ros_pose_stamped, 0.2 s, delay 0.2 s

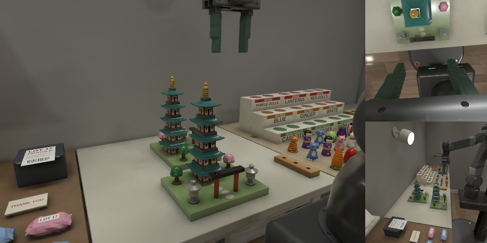R 349 69 352, 0 0 -100, 0 -100 0, 60. Base. Camera -72 392 333, 86 -43 -26, -45 -89 -2
pose: {position: {x: 0.3495, y: 0.0690, z: 0.3525}, orientation: {x: -1.000, y: -0.001, z: 0.001, w: 0.000}}
gripper: {position: 0.0597}
base: {forward: 0.0000, left: 0.0000, turn_left: 0.000}

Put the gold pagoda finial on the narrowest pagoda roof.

finished: true
